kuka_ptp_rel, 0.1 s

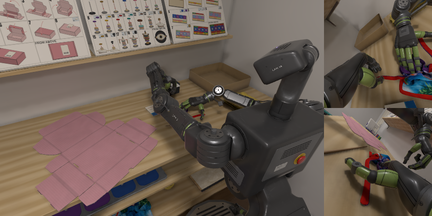R joints 51 27 -51 77 97 -54 -54, 545 -21 734, 9 38 -92, 20 90 39, 80, tips 112 26 67, 21 116 120, 4 125 121, -13 114 119, -29 102 103. L joints 79 4 -39 28 75 -78 -59, 665 50 835, 3 -9 -100, -30 95 -9, 17, tips 15 -28 124, 20 -60 124, 4 -60 124, -10 -38 58, -21 -38 55. Torso joints 264. Base. Camera -291 546 1466, 75 -34 -57, -40 -91 2

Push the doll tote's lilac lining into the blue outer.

R: GRIP(78.0)
L: GRIP(0.9)
L: SET_thumb({thumb_x 1.9, thumb_y -9.3, thumb_z -3.4})
L: SET_index({index_x -0.2, index_y -4.6, index_z -0.1})
L: SET_middle({middle_x 0.0, middle_y -4.8, middle_z 0.5})
